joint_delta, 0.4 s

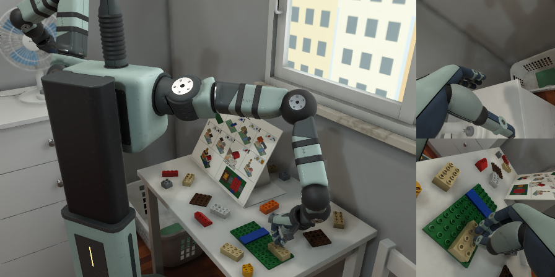R joints 123 79 -69 86 -69 -33 -122, 65 -504 49, 1 2 -100, 56 83 2, 1, tips 13 34 104, 20 47 105, 5 47 104, -8 34 55. L joints 157 -2 -95 132 -73 -26 -45, 276 425 405, 0 0 -100, -100 0 0, 81, tips 13 10 103, 18 -89 104, 3 -90 105, -11 -90 102. Torso joints 736. Base. Camera -792 -670 792, 82 38 -43, 41 -91 -1

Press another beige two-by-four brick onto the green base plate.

R500501499497497498502503t500497501i500500500m500501501r500500501 L500501500501500501499500 B500500500
